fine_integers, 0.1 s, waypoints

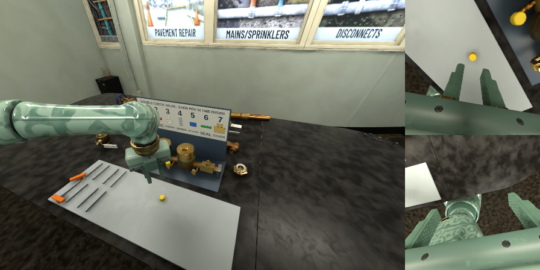R 339 -285 407, 0 -1 -100, -25 -97 0, 110. L 490 186 123, -1 1 -100, 48 -88 -1, 28. Base. Head 6 36. Camera 217 9 499, 80 8 -59, 10 -100 0
33934,-28496,40750,31111,-4004,41,11000,49020,18586,12329,-30320,-7796,77,2764,0,0,0,988,6281

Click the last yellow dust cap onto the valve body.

33949,-28500,40780,31172,-3914,-28,11000,48716,18504,8392,-30068,-8718,91,2763,-24,14,1,916,6281
